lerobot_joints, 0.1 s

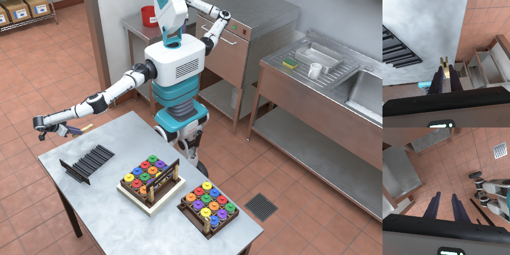R joints 114 67 -94 98 -78 107 -27, 429 -381 248, 0 0 -100, -87 50 0, 34. L joints 93 107 -114 51 130 -108 39, 135 617 82, 8 -70 -71, 99 11 0, 17. Torso joints 398. Base. Camera -1251 1035 1406, 53 -49 -69, -65 -76 4
{"right_j1.pos": 113.7, "right_j2.pos": 67.2, "right_j3.pos": -93.5, "right_j4.pos": 98.4, "right_j5.pos": -77.9, "right_j6.pos": 106.7, "right_j7.pos": -27.3, "right_grip.pos": 27, "left_j1.pos": 93.2, "left_j2.pos": 107.3, "left_j3.pos": -114.0, "left_j4.pos": 51.4, "left_j5.pos": 130.3, "left_j6.pos": -108.2, "left_j7.pos": 39.4, "left_grip.pos": 13, "t1.pos": 398.0, "forward.pos": 0.0, "left.pos": 0.0, "turn_left.pos": 0.0}

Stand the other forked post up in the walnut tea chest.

{"right_j1.pos": 113.8, "right_j2.pos": 67.3, "right_j3.pos": -93.6, "right_j4.pos": 98.3, "right_j5.pos": -77.9, "right_j6.pos": 106.7, "right_j7.pos": -27.4, "right_grip.pos": 27, "left_j1.pos": 85.5, "left_j2.pos": 112.1, "left_j3.pos": -95.1, "left_j4.pos": 59.7, "left_j5.pos": 125.5, "left_j6.pos": -112.5, "left_j7.pos": 47.8, "left_grip.pos": 0, "t1.pos": 397.7, "forward.pos": -0.2, "left.pos": 0.0, "turn_left.pos": 0.0}
